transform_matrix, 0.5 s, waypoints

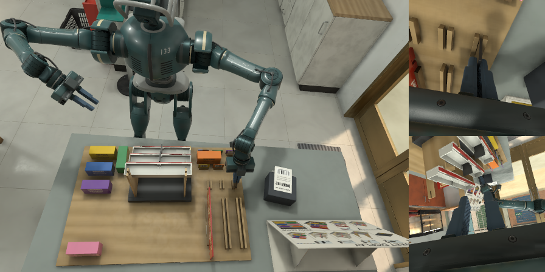R 396 -167 324, 17 77 -62, -98 22 0, 22. L 527 407 69, 26 3 -97, -11 99 0, 3. Base. Camera 982 207 1086, -54 4 -84, -6 99 9
right matrix: -0.133 -0.976 0.171 0.396 -0.601 0.216 0.769 -0.167 -0.788 0.000 -0.616 0.324; gripper: 0.022
left matrix: -0.960 -0.105 0.259 0.527 -0.101 0.994 0.029 0.407 -0.261 0.002 -0.965 0.069; gripper: 0.003
base: 0.000 0.000 0.000

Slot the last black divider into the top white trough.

right matrix: -0.133 -0.976 0.171 0.395 -0.601 0.216 0.769 -0.167 -0.788 0.000 -0.615 0.324
left matrix: -0.960 -0.097 0.261 0.534 -0.093 0.995 0.027 0.321 -0.262 0.001 -0.965 0.202; gripper: 0.000
